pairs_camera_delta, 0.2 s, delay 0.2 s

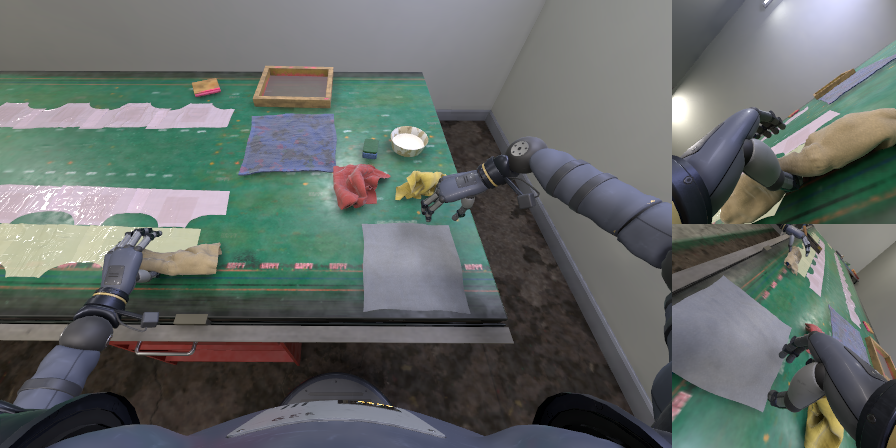R 274 -21 706, -3 57 82, -100 -5 -1, 54, tips 15 12 124, 24 81 126, 6 81 125, -10 40 66, -22 39 59. L -443 71 678, 0 -18 98, 0 98 18, 78, tips 15 -1 124, 21 -94 125, 4 -94 126, -13 -94 122, -28 -95 107. Base. Head 0 55. Camera 1500, 0 -57 -82

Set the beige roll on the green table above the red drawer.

R: position x=+0 y=+0 z=+0 grip=+1 thumb thumb_x=+0 thumb_y=+0 thumb_z=+0 index index_x=+0 index_y=+0 index_z=+0 middle middle_x=+0 middle_y=+1 middle_z=+0 ring ring_x=+0 ring_y=+0 ring_z=-1 little little_x=+0 little_y=-1 little_z=+0 | L: position x=+1 y=+6 z=-5 grip=-1 thumb thumb_x=+1 thumb_y=+0 thumb_z=+1 index index_x=+0 index_y=+0 index_z=+0 middle middle_x=+1 middle_y=+0 middle_z=+1 ring ring_x=+0 ring_y=+0 ring_z=+0 little little_x=+0 little_y=+1 little_z=+0 | base forward=+0 left=+0 turn_left=+0.0
